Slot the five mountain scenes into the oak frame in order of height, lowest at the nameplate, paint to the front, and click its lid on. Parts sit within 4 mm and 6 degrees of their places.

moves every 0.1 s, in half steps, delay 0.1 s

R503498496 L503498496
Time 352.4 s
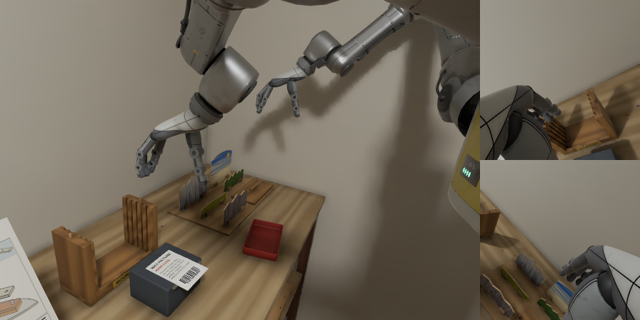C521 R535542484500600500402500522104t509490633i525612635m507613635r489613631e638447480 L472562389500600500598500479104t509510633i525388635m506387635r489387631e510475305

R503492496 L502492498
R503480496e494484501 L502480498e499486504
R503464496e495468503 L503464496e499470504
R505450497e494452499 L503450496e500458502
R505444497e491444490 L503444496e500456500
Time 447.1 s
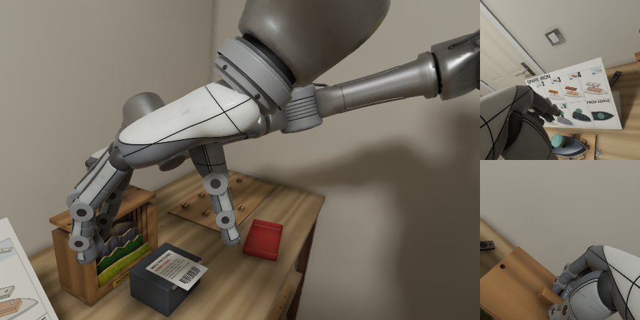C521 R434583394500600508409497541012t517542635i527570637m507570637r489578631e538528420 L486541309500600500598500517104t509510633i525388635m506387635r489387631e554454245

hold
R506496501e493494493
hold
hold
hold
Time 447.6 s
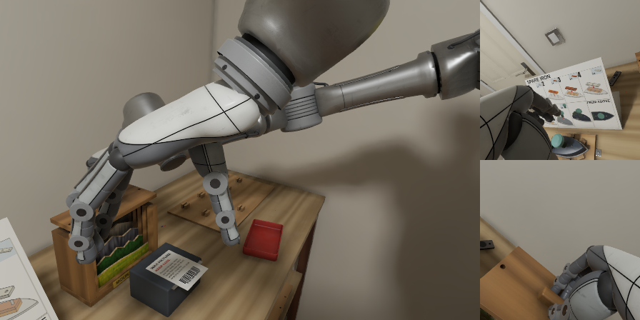C521 R434583395500600508409497542012t517542635i527570637m507570637r489578631e538527421 L486541309500600500598500517104t509510633i525388635m506387635r489387631e554454246

hold
R502498498500502500500
R503502496500504500500
R503504496500504498500
R505506497500504498500
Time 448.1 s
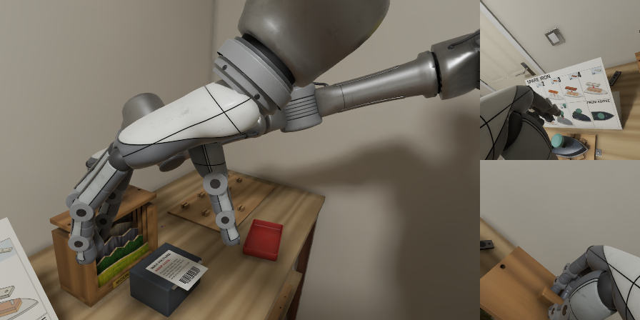C521 R434584395501600508410497543012t517542635i527570637m507570637r489578631e538527420 L486541309500600500598500517104t509510633i525388635m506387635r489387631e554454246

R504506499500504500500
R504506499
R504506499
R504506499
R504504499
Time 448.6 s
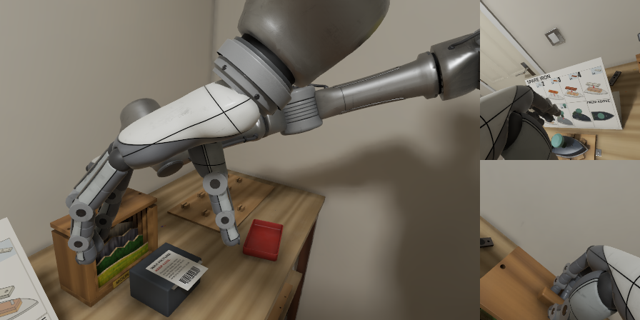C521 R434586394502600508411498545012t517542635i527570637m507570637r489578631e538528418 L486541309500600500598500517104t509510633i525388635m506387635r489387631e554454246

R502502498
hold
hold
R504496499
hold
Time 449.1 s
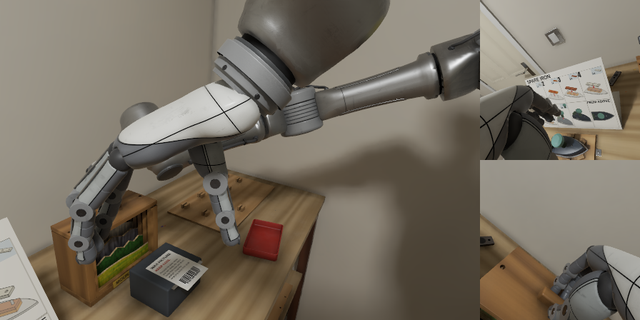C521 R434588394502600508411498545012t517542635i527570637m507570637r489578631e538529417 L486541309500600500598500517104t509510633i525388635m506387635r489387631e554454246

hold
R504500499
R505506497
R504510499
R504514499
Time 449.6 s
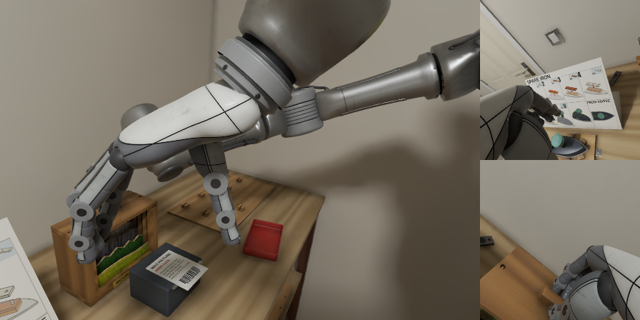C521 R434588394501600508411498545011t517543635i527570637m507570636r489578631e538529417 L486541309500600500598500517104t509510633i525388635m506387635r489387631e554454246

R504518499
R504520499t501505498
R504522499i499496499
Rt501506498
Rt502510497
hold
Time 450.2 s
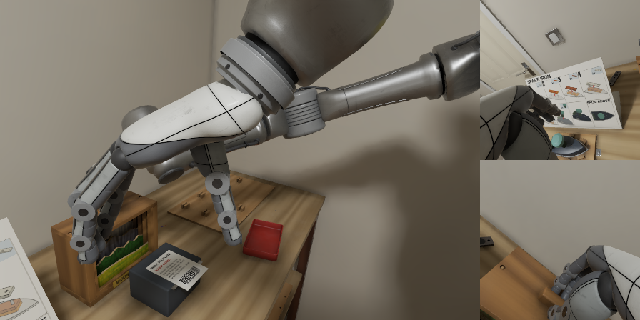C521 R434589394500600508411497545012t517541634i526569636m507569636r489578631e538530416 L486541309500600500598500517104t509510633i525388635m506387635r489387631e554454246

hold
R502506498500500498500t501505499i500498500m500498499
R504512499t500499500i500499500m500499500
Ri500501500m500501500r500501500
R507510497
R507508497t500499500i500502500m500502500r500502500
R504504499t500498500i500502500r500502500
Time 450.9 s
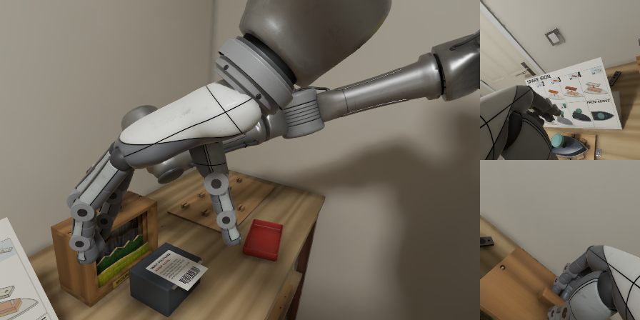C521 R434589394500600508411497545014t517541634i526570636m507571636r489579631e538530417 L486541309500600500598500517104t509510633i525388635m506387635r489387631e554454246

R504496499t499493500i500506500m500505500r500505500
R504484499500500498500t498485500i499509500m500507500r500508500
R504460499t497483500i499511499m499509499r500510500
R506436499t498487500i499508499m499509499r500511500
R511422498t498490500i500508500m500510500r500511500
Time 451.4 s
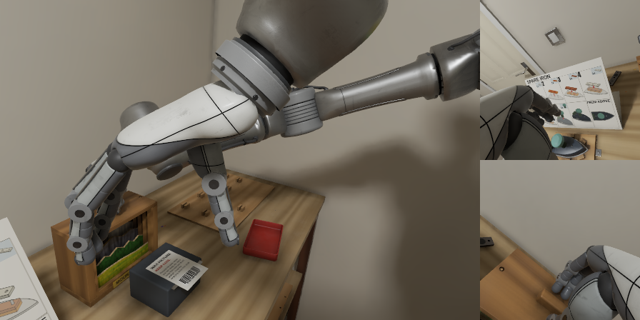C521 R434584394501600508411497545039t514525634i525580636m507579636r489589631e538528419 L486541309500600500598500517104t509510633i525388635m506387635r489387631e554454246

R517416495t499491500i500508500m500510500r500511500
R530416491t498490500i500509500m500511500r500511500e494468521
R543422487t498489500i500510500m500511500r500511500e501472529
R554430483t498489500i500511500m500511500r500511500e505478529
R560436482t498490500i500509500m500509500
